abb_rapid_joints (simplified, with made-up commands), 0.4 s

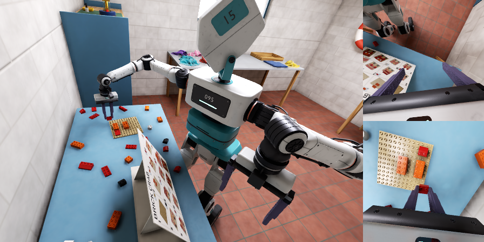R joints 73 93 -87 89 -89 76 -78, 347 -595 829, 1 -1 -100, 96 -27 1, 30. L joints 114 63 -89 101 -74 109 -139, 420 340 1070, 0 0 -100, 0 100 0, 128. Torso joints 334. Base. Camera 785 348 1533, -65 -49 -58, -67 73 12
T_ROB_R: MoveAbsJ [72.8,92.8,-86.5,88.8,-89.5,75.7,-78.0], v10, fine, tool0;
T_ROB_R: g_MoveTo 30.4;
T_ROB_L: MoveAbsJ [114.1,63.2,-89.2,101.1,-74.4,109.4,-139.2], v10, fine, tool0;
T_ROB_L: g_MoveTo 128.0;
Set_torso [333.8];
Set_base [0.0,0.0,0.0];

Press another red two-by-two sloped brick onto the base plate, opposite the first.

T_ROB_R: MoveAbsJ [70.4,97.0,-88.2,93.6,-88.7,72.4,-73.1], v100, fine, tool0;
T_ROB_R: g_MoveTo 0.0;
T_ROB_L: MoveAbsJ [114.1,63.2,-89.2,101.2,-74.4,109.4,-139.2], v10, fine, tool0;
Set_base [0.1,0.0,0.0];
